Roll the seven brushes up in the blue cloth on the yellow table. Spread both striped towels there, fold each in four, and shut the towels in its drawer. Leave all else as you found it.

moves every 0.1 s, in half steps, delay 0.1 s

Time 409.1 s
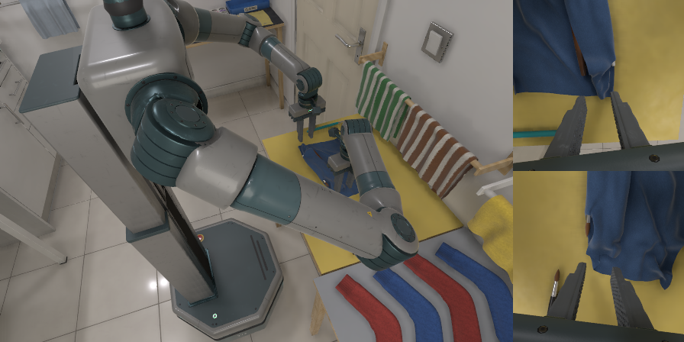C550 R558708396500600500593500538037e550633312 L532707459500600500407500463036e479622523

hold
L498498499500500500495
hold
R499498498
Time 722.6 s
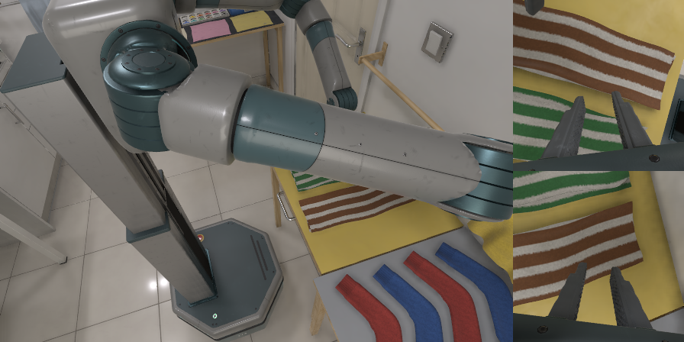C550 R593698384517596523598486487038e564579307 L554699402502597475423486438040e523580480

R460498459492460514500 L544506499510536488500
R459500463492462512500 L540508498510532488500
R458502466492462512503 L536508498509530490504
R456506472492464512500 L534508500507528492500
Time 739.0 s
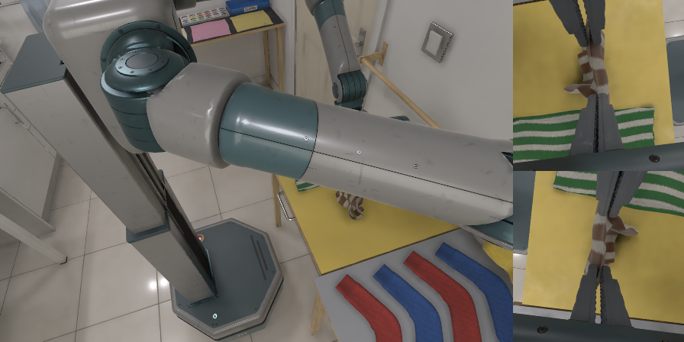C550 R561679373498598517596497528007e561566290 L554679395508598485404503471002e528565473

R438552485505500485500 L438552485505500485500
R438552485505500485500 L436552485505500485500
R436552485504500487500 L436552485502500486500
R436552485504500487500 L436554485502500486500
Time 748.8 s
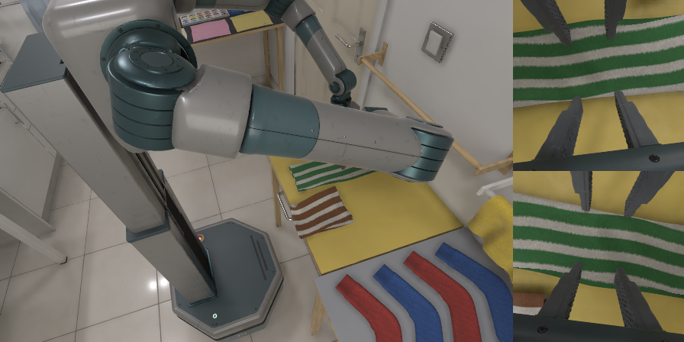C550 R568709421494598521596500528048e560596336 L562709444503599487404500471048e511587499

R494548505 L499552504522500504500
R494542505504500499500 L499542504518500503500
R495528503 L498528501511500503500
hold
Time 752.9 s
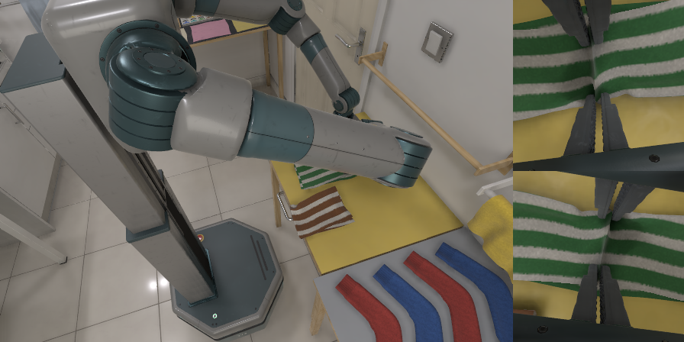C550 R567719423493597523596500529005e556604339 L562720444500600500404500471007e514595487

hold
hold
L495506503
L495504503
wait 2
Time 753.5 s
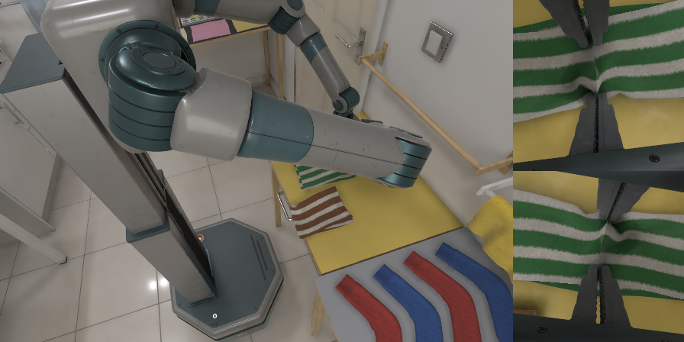C550 R567719423493597523596500529006e556604339 L562719444500600499404500471002e514595487

hold
hold
L497504503
hold
hold
R499508498
hold
R499506498
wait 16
L497506503
hold
L497504503
hold
hold
R497508497
hold
R497506497
hold
hold
hold
hold
hold
hold
hold
hold
hold
R499508498
hold
hold
hold
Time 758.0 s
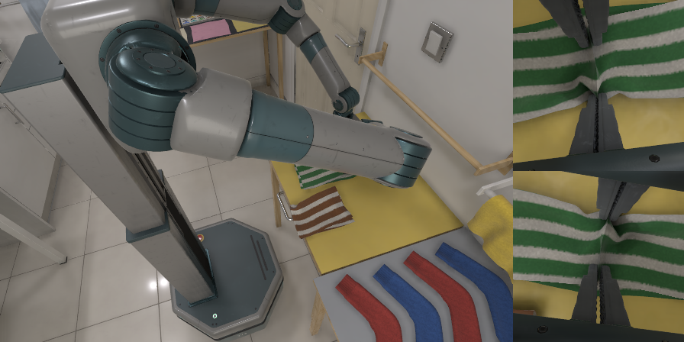C550 R567719423493597523596500529005e556604339 L562719444500600499404500471002e514595487

R497500497 L497498503502500501500
R497492497 L497490503
R497482497500500500495 L497480503
R499472498 L498470501
R497464497 L496464499
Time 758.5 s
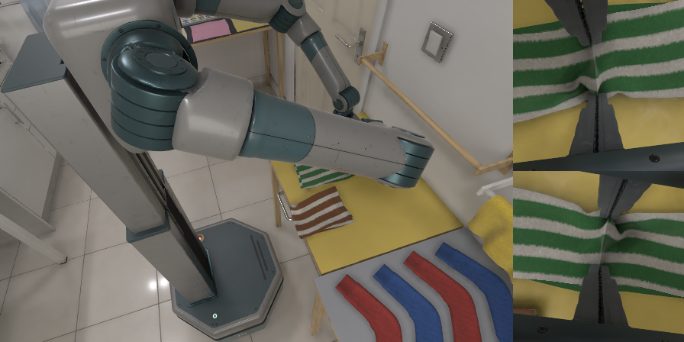C550 R567718423493597523596500529003e556604339 L562718444500600500404500471002e514594488

R497462497 L496462499502500501500
R497466497 L498466499
R498472499 L498472499
R498482499 L498480499
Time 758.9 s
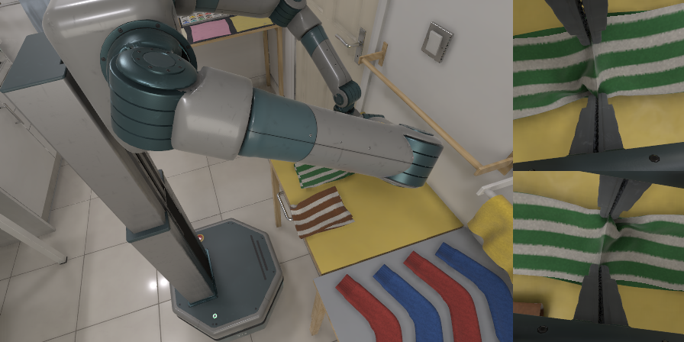C550 R567712422493597523596500529003e558601337 L561713444500600500404500471002e515590490

hold
hold
hold
hold
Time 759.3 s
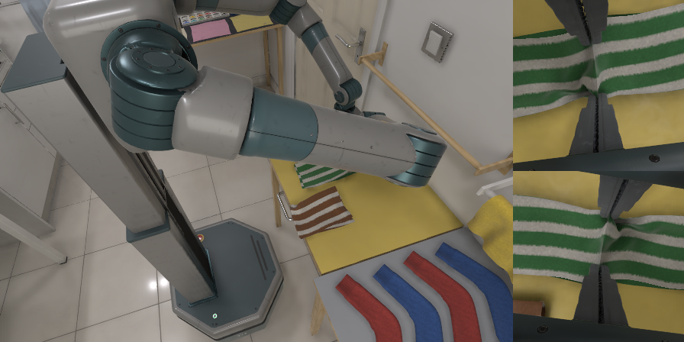C550 R567711423493597523596500529003e558600336 L561711444500600501404500471002e515589491

R496480499 L494482498
R494464498 L492466498
R494448498 L490450497501500498500e504464516
R492444498498500501500 L489444497e506460514
R492440500e516462494 L489442497e501458517
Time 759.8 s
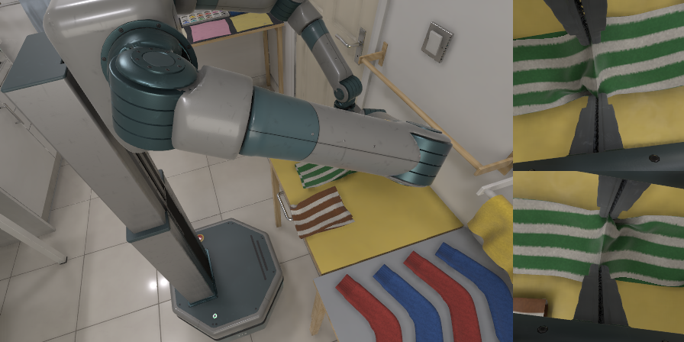C550 R567707422493597523596500529003e560597335 L561707444500600501404500471002e515586492

R490442499e514462494 L489444497498500499500e501462517
R489450497e512468493 L489450497
R487458496e509474490 L485458495
R483462495e507478490 L483462493
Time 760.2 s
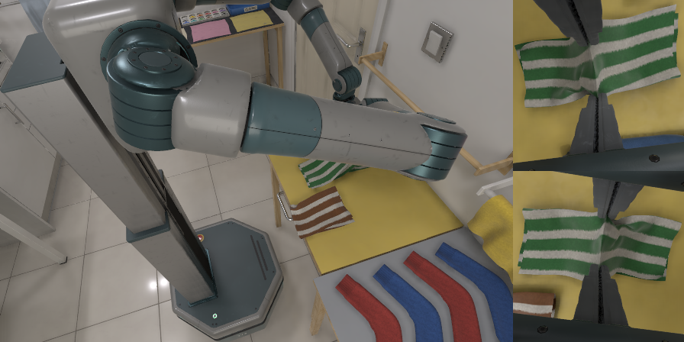C550 R566698422493597523596500528003e562591333 L560699444501600500404501471002e516579495

R481460494e507478490 L479460494
R476456495e508476488 L477456493
R475450492e508472486 L473450492
R471446491e509470484 L471448491
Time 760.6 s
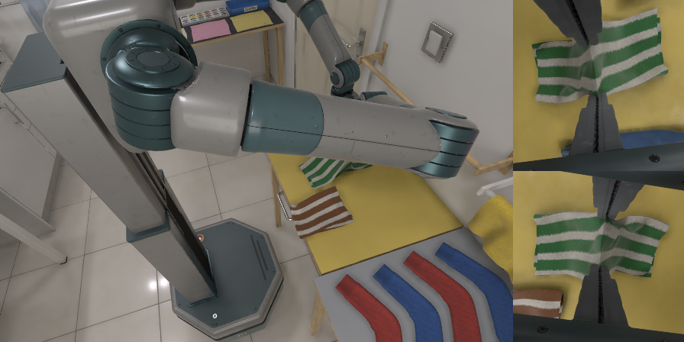C550 R563692422493597522596500529003e563587331 L557693443501600500404501471002e515574498

R469444491e509468484 L471442491
R469442493e508468486 L469442491
R469442493e508468486 L469440491
R469442491e508466488 L469442493
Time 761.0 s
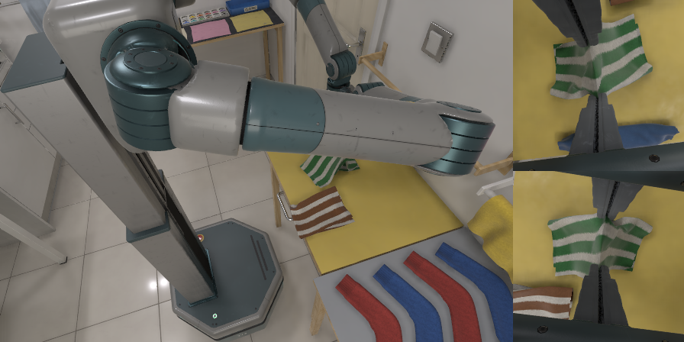C550 R559684420493597523596500528003e565582328 L553684441501600500404501471002e514568501

R471444491 L469446493
R473448492 L473450492
R475454494 L475454492
R477460493 L479458494
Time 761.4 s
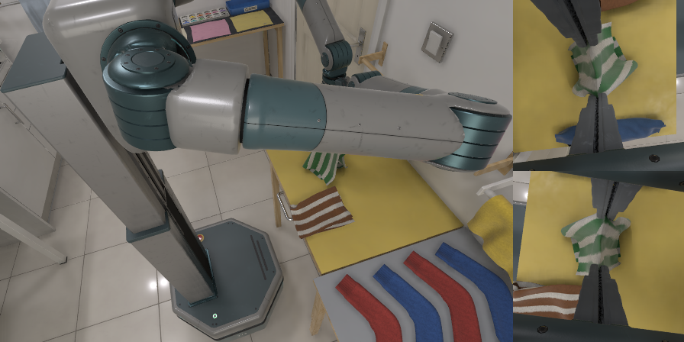C550 R555675419493597523596500529003e566577326 L548676440501600500404501471002e513563503

R481466494 L481466494
L487476496
R492486498
hold
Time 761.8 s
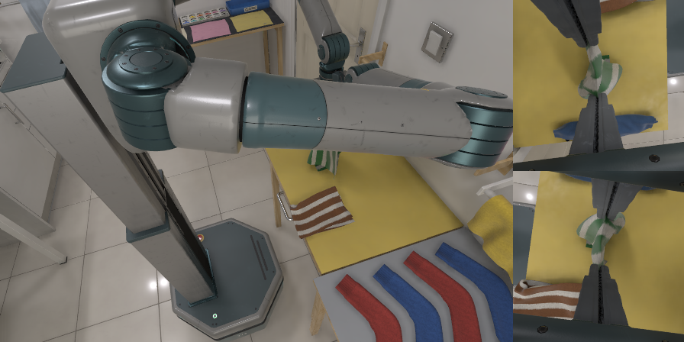C550 R552670418493597522596500529003e567574325 L546670439501600500404501471002e513559505

hold
hold
hold
hold
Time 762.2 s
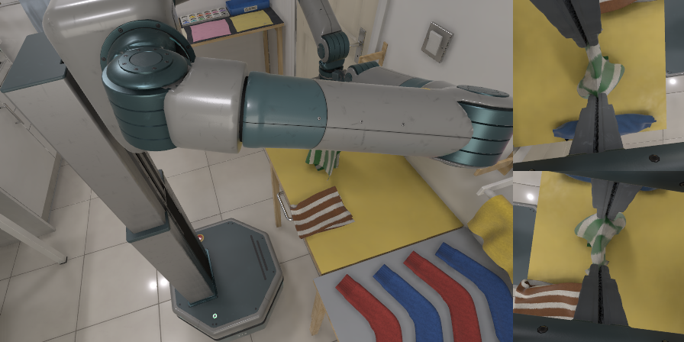C550 R552669418493597522596501529003e567573325 L546670439501600500404500471002e513559505

hold
hold
hold
hold
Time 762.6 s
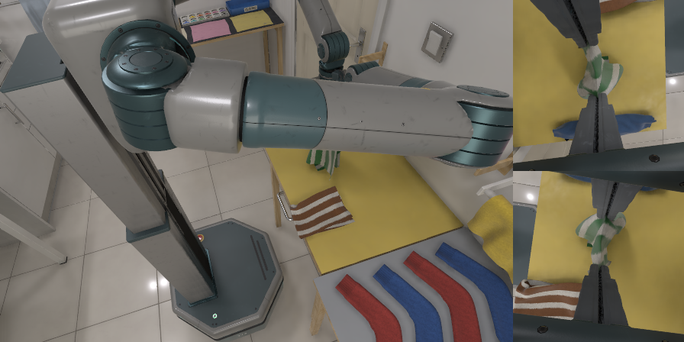C550 R552669418493597522596501529003e567573325 L545670439500600500404500471002e513559505

hold
hold
hold
hold
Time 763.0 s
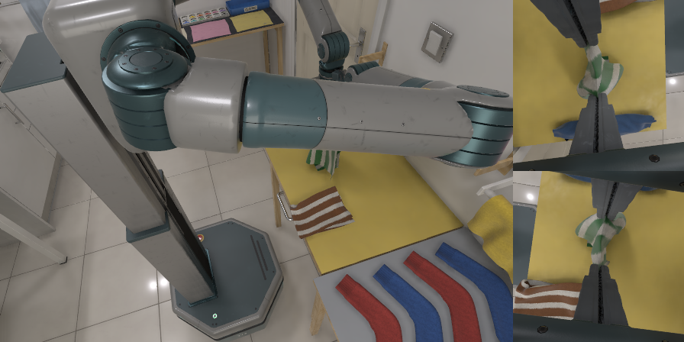C550 R552669418493597522596501529003e567573325 L546670439500600500404500471002e513559505

hold
hold
hold
hold
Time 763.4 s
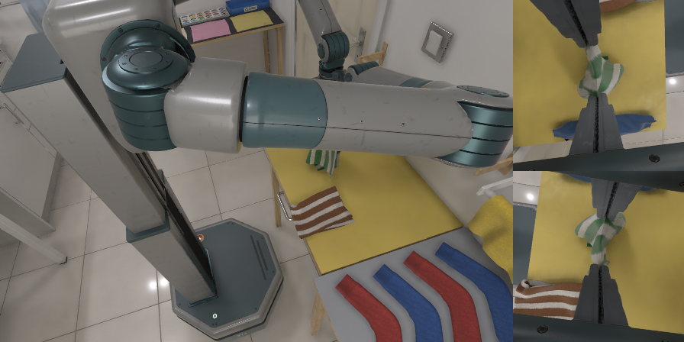C550 R552669418493597522596501529003e567573325 L545670439500600500404500471002e513559505

hold
R498502499506502502500
R498506499510502501500
R498514499518500503500
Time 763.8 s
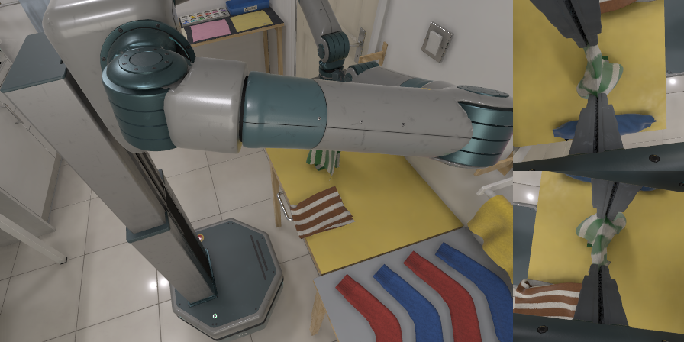C550 R552670418493597523596501528003e567573324 L545670439500600500404500471002e513559505

R498516501522500504500
R499520502525500506500
R499522504527500506500
R498524506529500507500
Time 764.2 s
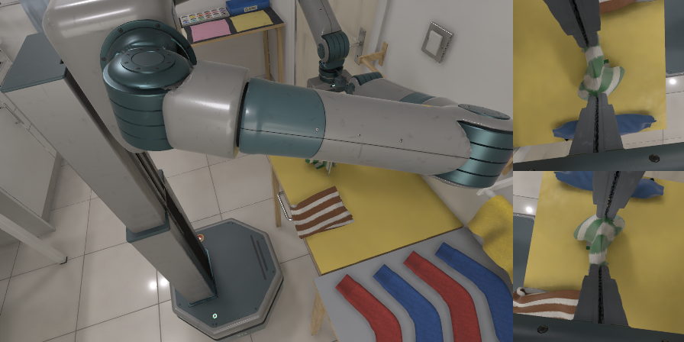C550 R552672419490594532596500528003e565578318 L545670439500600500404500471002e513559505

R498524508529500509500
R497522510529500509500
R497518510527500508500
R496516507524500505500
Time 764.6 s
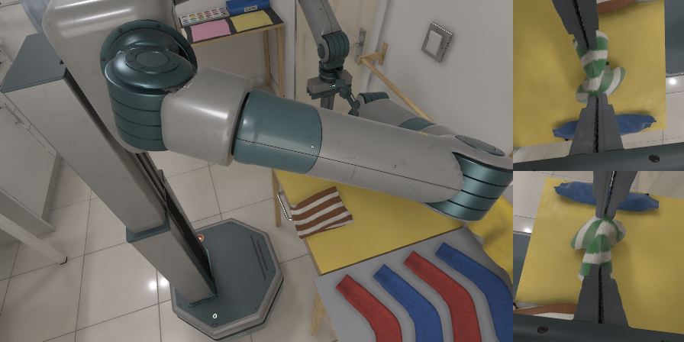C550 R552676420486588546596500528003e563585310 L546670439500600500404500471002e513559505

R496512505520500504500
R497508503514500502500
hold
hold
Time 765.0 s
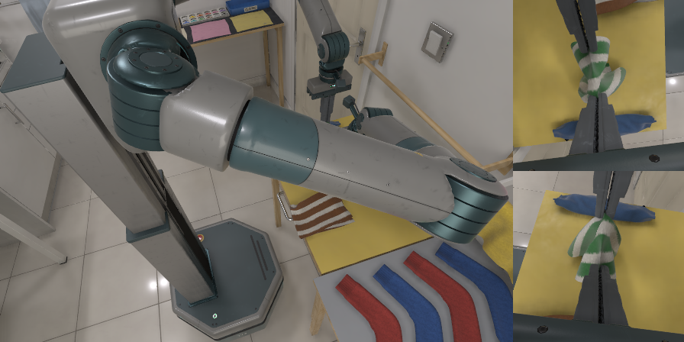C550 R552678421483581556596500529003e560590305 L546670439500600500404500471002e513559505

hold
hold
hold
hold
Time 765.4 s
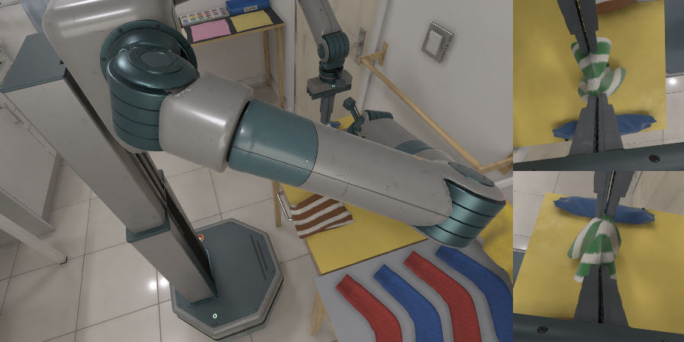C550 R552679421483581557596500529003e560591305 L546670439500600500404500471002e513559505

hold
R498498499500502500514 L498494499
R498498499502502501527 L498490499
R498496499504500501500 L498486499
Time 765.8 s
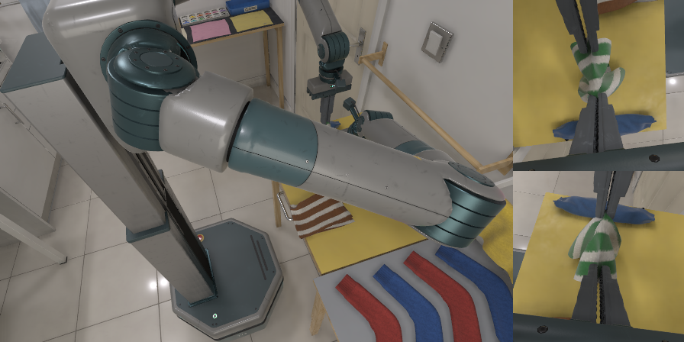C550 R552679421483581557596500529017e560591305 L546670439500600500404500471002e513559505

R498496499506500502523 L496484499
R498496499508500502500 L496482499
R496496499508500502524e497504491 L498478499
R496496499510500501500e497504491 L498476499
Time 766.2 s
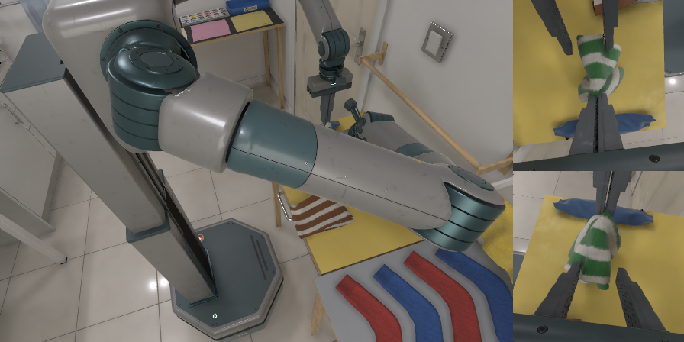C550 R552678421483579559596500528053e559591303 L545668439500600500404500471002e512557505

R496496499510500501513 L498476501
R498496499510500503500 L498476501
R498496499508500502500 L498476501
R498496499508500502500 L498478499499500502500
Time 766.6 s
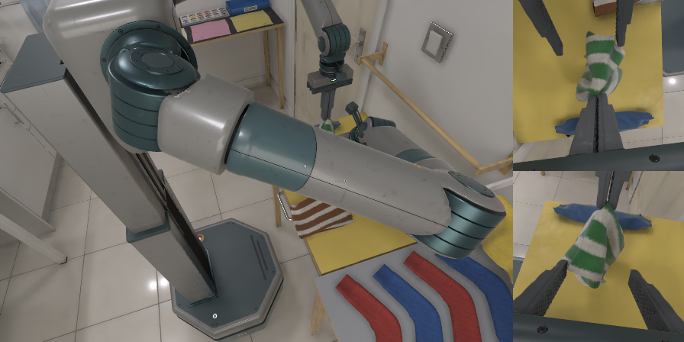C550 R552678421482576563596500528090e558592301 L546664439501600500404501471002e512555506

R498496499508500502500 L498480499
R496496499508500502500 L498482499
L498484499
L498488499
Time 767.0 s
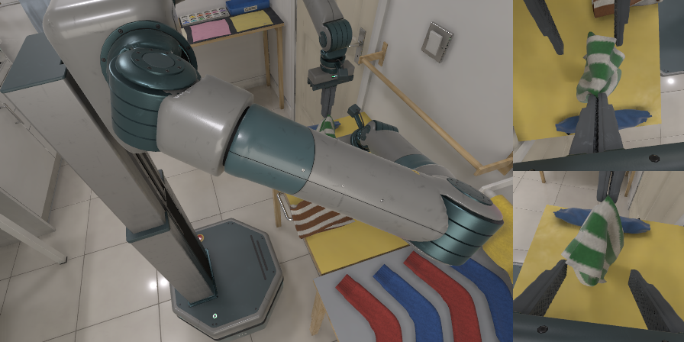C550 R552678421481573566596500528090e557593299 L546661439500600500404500471002e512553506

hold
hold
hold
hold
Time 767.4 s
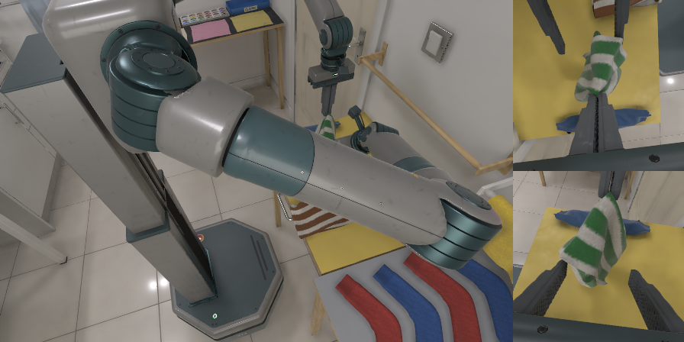C550 R552678421480572567596500528090e557594299 L546660439500600500404500471002e512553506

hold
hold
hold
R496498501
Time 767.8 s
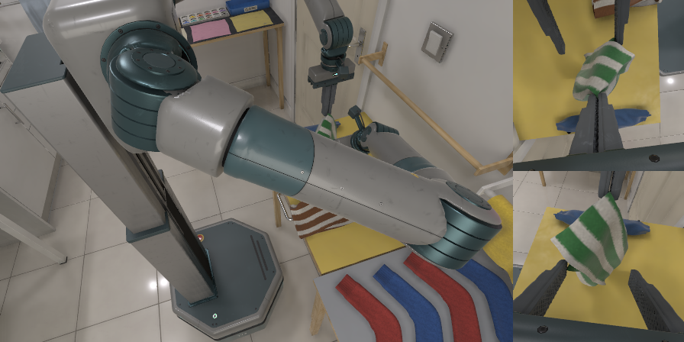C550 R552678421480572567596500528090e557594299 L546660439500600500404500471002e512553506

hold
hold
hold
hold
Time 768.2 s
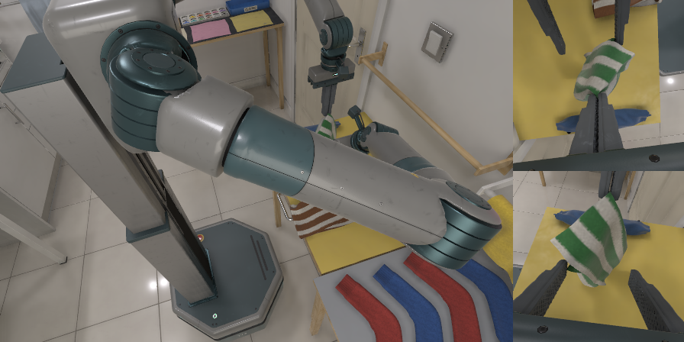C550 R552678421480572567596500528090e557594299 L546660439500600500404500471002e512553506

hold
hold
hold
hold
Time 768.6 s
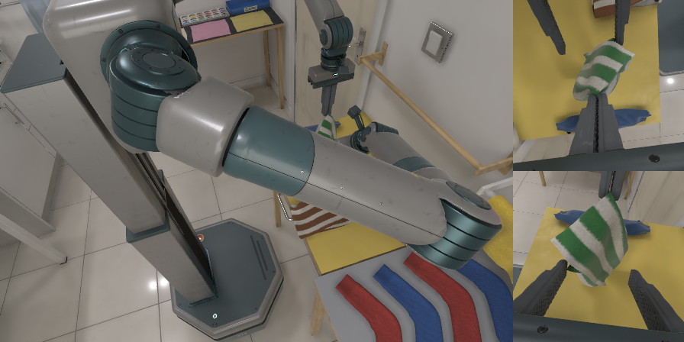C550 R552678421480572567596500528090e557594299 L546660439500600500404500471002e512553506

hold
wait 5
R500498494
R500498485
R503498478504502499500
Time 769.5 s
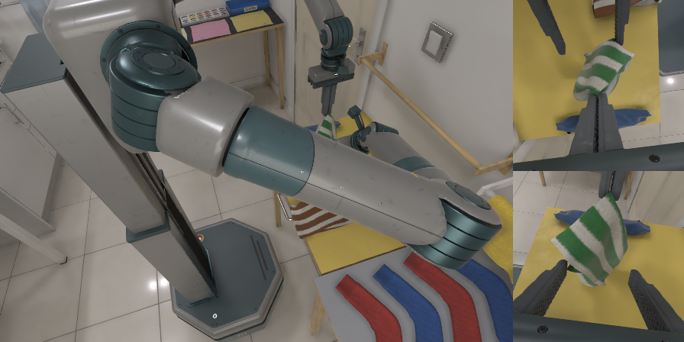C550 R552678421480572567596500528090e557594299 L546660439500600500404500471002e512553506

R502496471510504501500
R502496465520508504500
R499496460528510504500
R497496455536514505500
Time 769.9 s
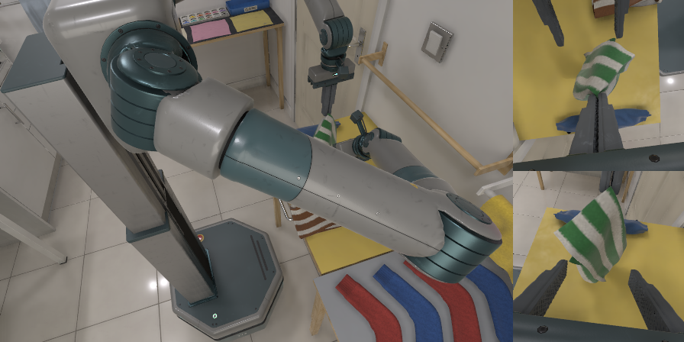C550 R553677417481569570596499527090e554595293 L546660439500600500404500471002e512553506

R495494453540516506484
R494494452542518506500
R492494452544518507478
R487494454544518505500
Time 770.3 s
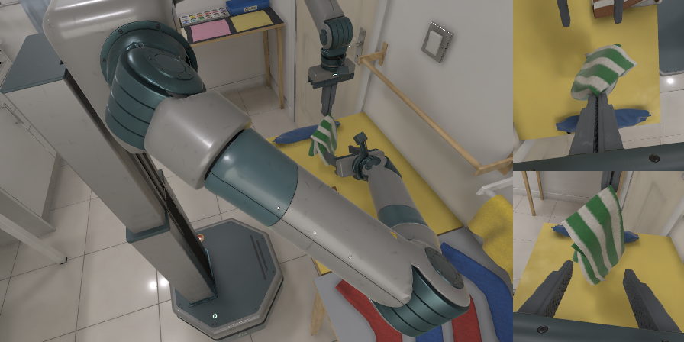C550 R552677410484553583598498519074e542606279 L546660439500600500404500471002e512553506

R484492457543518504488
R477492464541518504500
R476494470536516505492
R474496482532514504500
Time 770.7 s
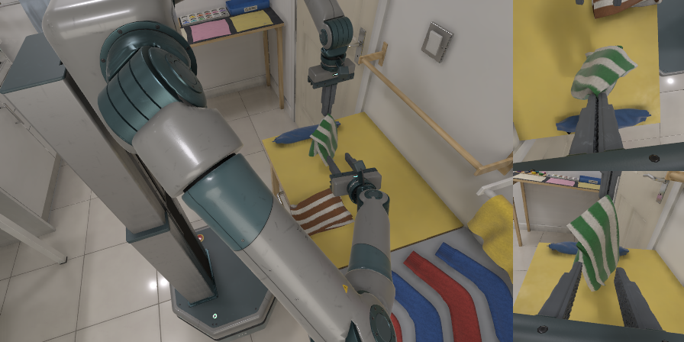C550 R550676402492531595600498509040e516625268 L546660439500600500404500471002e512553506

R476496491526512504500
R480496496518508501500
Re474518505
hold
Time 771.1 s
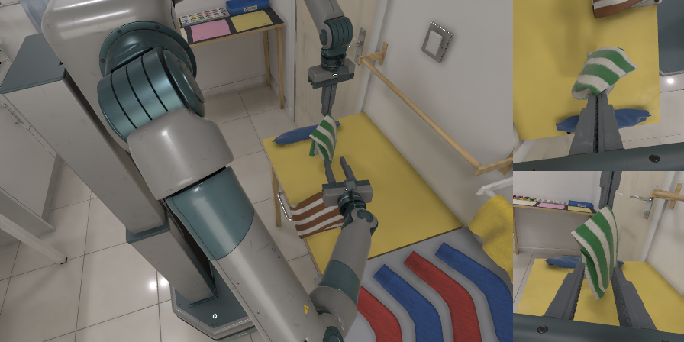C550 R547676400497519598600500503040e506632268 L546660439500600500404500471002e512553506

R498498501
hold
hold
hold
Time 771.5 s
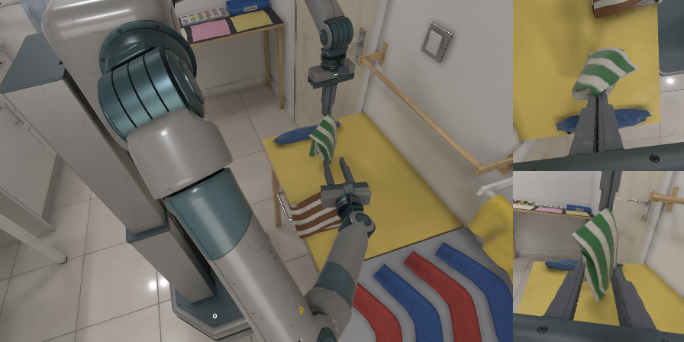C550 R547676400498517599600499503040e505632268 L546660439500600500404500471002e512553506

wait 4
L498498501504500501500
L498498501508500502500
L498496499514500502500
L500496500518500503500
L500496500520500504500e532486449
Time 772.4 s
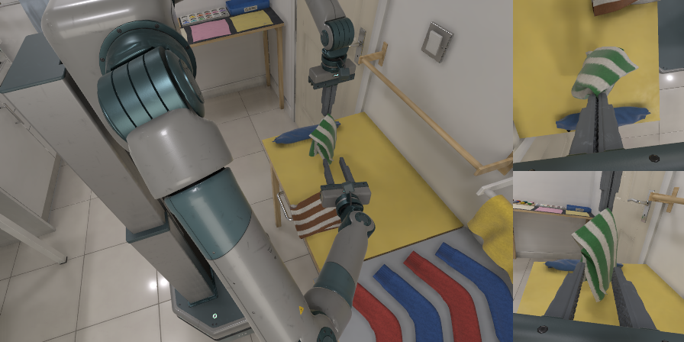C550 R547676400498517599600499503040e505632268 L546660439499600503404500471002e513552504

L500498500521500506500
L498496499523500507500
L498496499525500508500
L500496500527500508500
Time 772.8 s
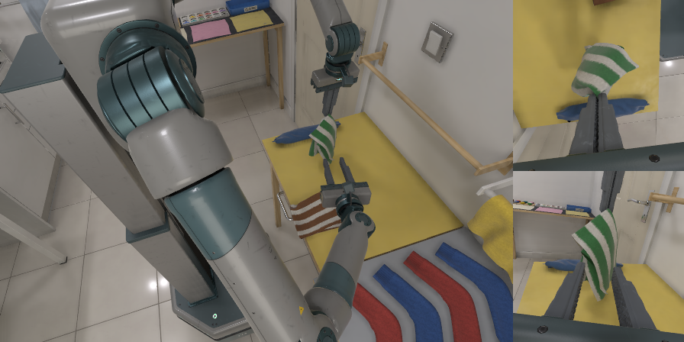C550 R547676400498517599600499503040e505632268 L546660439496599514404500471002e518550496

L500496500527500508500
L500496500529500509500
L500494500529500507500
L500496500529500507500
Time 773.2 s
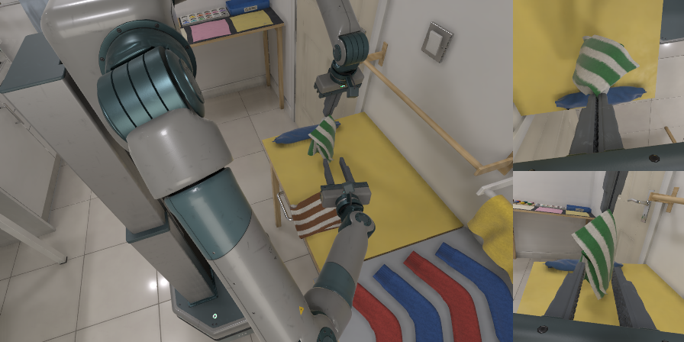C550 R547676400498517599600500503040e505632268 L546660439491596528404499471002e523550486

L500496500527500506500
L500496500525500508500
L498496501525500508500
L498496501523502507500
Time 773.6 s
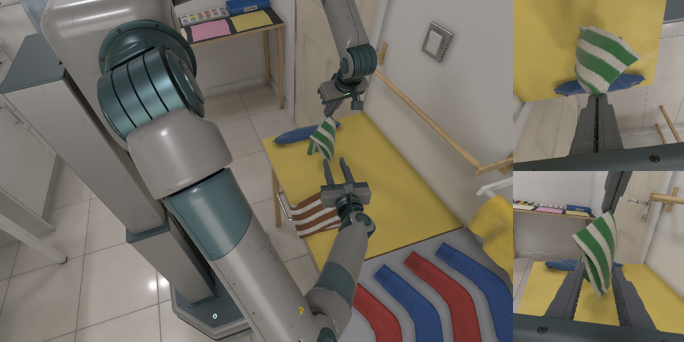C550 R547676400498517599600499503040e505632268 L547659438487590542404500471002e528551475

L498496499522502504500
L498496499518500503500
L498496499514500502500e509504457
Re503502503 L498498501510500503500
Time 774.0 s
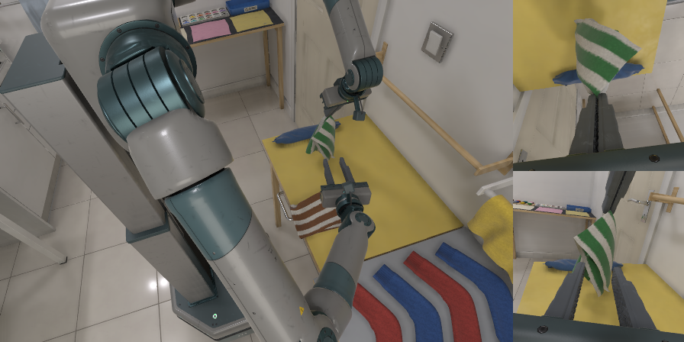C550 R547676400498517599600499503040e505632268 L547659438485584552404500472002e530552467

hold
hold
hold
hold
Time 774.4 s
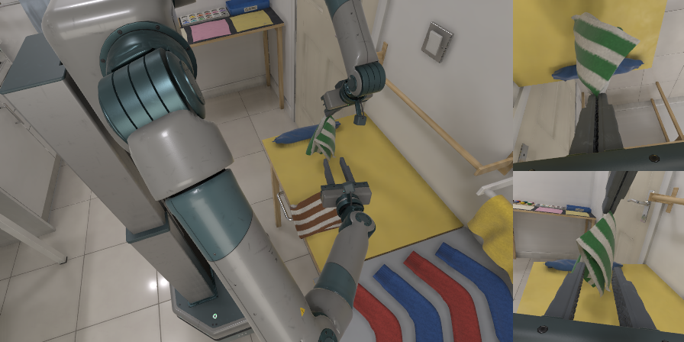C550 R547676400498517599600499503040e505632268 L547659438483582555404500472002e531552463

L499498502
hold
hold
hold
